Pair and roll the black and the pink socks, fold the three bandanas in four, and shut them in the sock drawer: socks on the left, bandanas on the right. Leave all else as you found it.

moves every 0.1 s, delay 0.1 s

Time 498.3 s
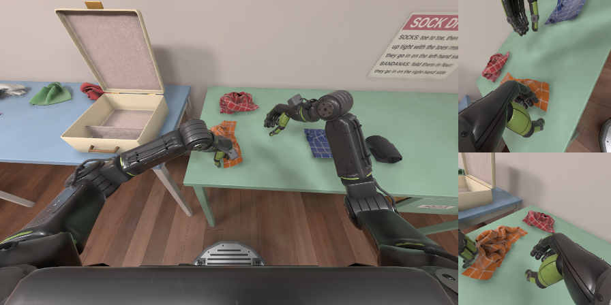C552 R542596359461592498480494598030t515524624i521569625m504570626r487570622l473572609e594600283 L497618335495599491446490416035t515479624i521429625m504428625r487428622l472426609e415587298 E500552

hold
hold
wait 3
L499499500
hold
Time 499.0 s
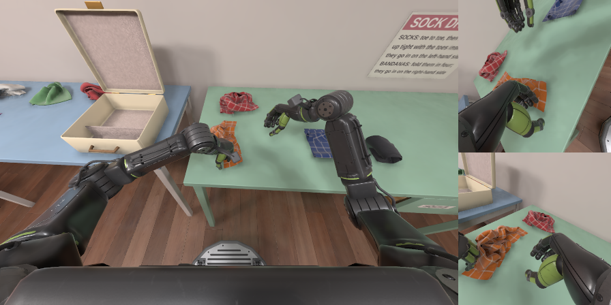C552 R542596359461592498480494598030t515524624i521569625m504570626r487570622l473572609e594600283 L497620335494599491446489416035t515479624i521429625m504428625r487428622l472426609e416588297 E500552

L499499499
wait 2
L499500499
L500502499
L501504499
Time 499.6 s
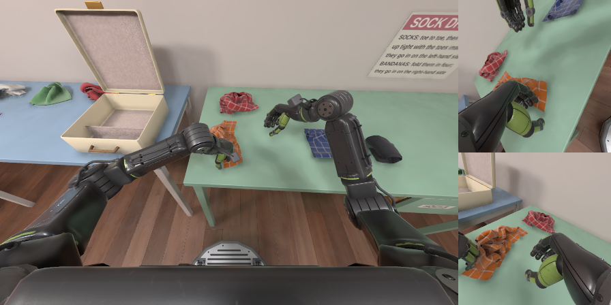C552 R542596359461592498480494598030t515524624i521569625m504570626r487570622l473572609e594600283 L497621335494599491446489416035t515479624i521429625m504428625r487428622l472426609e415588297 E500552

L501505499
L500505499
L500504499
L500503500
